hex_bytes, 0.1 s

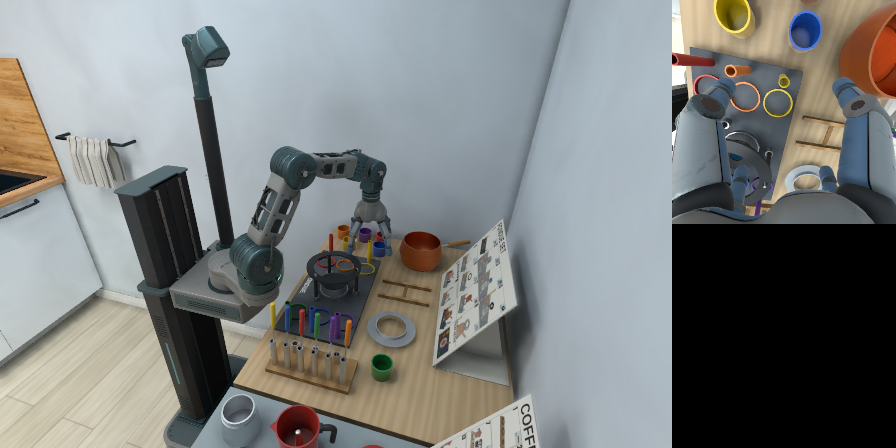R 118 671 1070, 3 100 0, 63 -2 -78, 160, tips 0 -91 157, 91 0 157, 0 92 157, -92 0 157. Base. Camera 1671, 0 49 87, 100 0 0

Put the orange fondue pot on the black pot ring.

8D184580C8018017CD000800800800800800800800800800800800800800800800
